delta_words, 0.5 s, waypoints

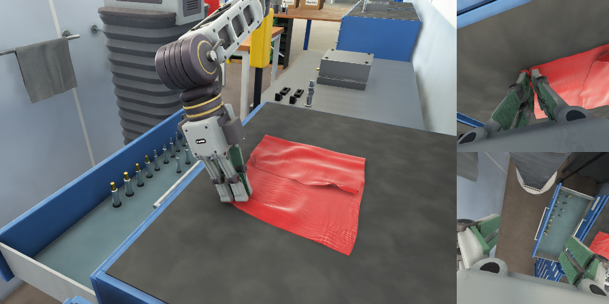R -388 -61 906, 0 100 0, 91 0 -42, 112. L 16 345 432, 33 93 -15, 42 0 91, 7. Camera 565, 1 52 85, 100 -1 0

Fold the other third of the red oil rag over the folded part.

R down 1 near 1 tipaway 0 L right 8 up 22 away 5 tipaway 2 cw 1 tipleft 9 close 1
